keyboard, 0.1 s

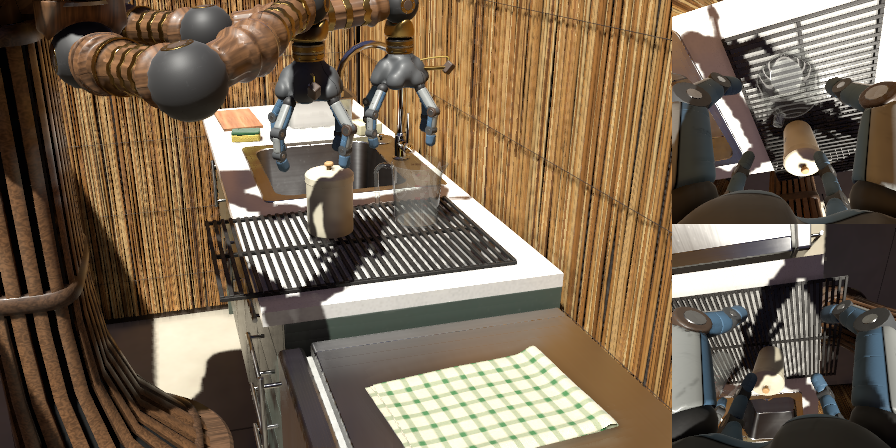R -57 412 1389, 0 100 0, -78 0 62, 139, tips 0 -79 179, 79 0 179, 0 79 179, -79 0 179. L 136 444 1642, 1 100 -1, 71 -1 -70, 154, tips 0 87 179, 88 0 179, 0 -87 179, -87 0 179. Camera 841, -1 38 93, 100 2 0

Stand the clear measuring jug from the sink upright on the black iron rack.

L> a12 r7 w3
